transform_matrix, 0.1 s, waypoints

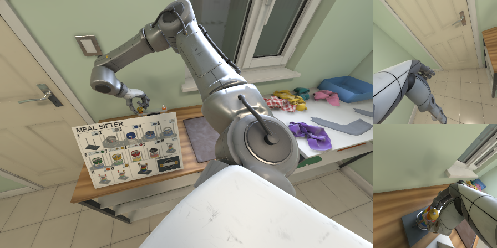R 637 -325 204, -1 0 -100, -2 -100 0, 40, tips 14 23 134, 25 79 135, 7 79 135, -11 43 71. L 490 450 371, 0 0 -100, -100 0 0, 104, tips 9 10 133, 25 -112 135, 6 -113 135, -11 -113 131. Base. Head -51 45. Camera 106 -62 626, 44 -55 -71, -78 -62 0
right matrix: 1.000 -0.024 -0.006 0.637 -0.024 -1.000 0.000 -0.325 -0.006 0.000 -1.000 0.204; gripper: 0.040; thumb: 0.014 0.023 0.134; index: 0.025 0.079 0.135; middle: 0.007 0.079 0.135; ring: -0.011 0.043 0.071
left matrix: 0.000 -1.000 -0.003 0.490 -1.000 0.000 -0.002 0.450 0.002 0.003 -1.000 0.371; gripper: 0.104; thumb: 0.009 0.010 0.133; index: 0.025 -0.112 0.135; middle: 0.006 -0.113 0.135; ring: -0.011 -0.113 0.131
base: 0.000 0.000 0.000
head: -0.898 0.787

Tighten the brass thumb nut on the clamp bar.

right matrix: 0.999 -0.033 -0.004 0.636 -0.033 -0.999 0.002 -0.325 -0.004 -0.002 -1.000 0.204; gripper: 0.036; thumb: 0.015 0.026 0.134; index: 0.025 0.075 0.135; middle: 0.007 0.075 0.135; ring: -0.011 0.043 0.072
left matrix: 0.000 -1.000 -0.001 0.490 -1.000 0.000 -0.001 0.450 0.001 0.001 -1.000 0.371
head: -0.895 0.786
